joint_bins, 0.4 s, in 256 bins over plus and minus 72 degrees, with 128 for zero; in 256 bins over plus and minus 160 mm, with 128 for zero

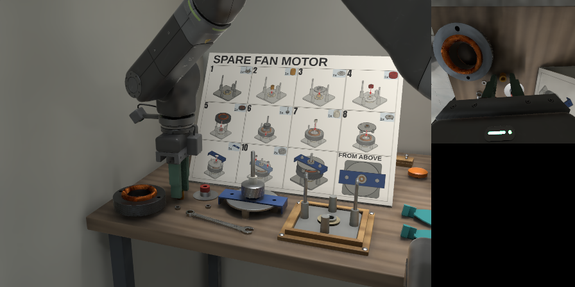R joints -70 62 66 0 51 -25, 328 554 23, 0 0 -100, 100 9 0, 28. Torso joints 527. Base. Camera -423 157 383, 88 37 -30, 38 -92 -2

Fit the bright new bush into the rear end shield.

128 128 128 128 128 128 0 128 128 128 128
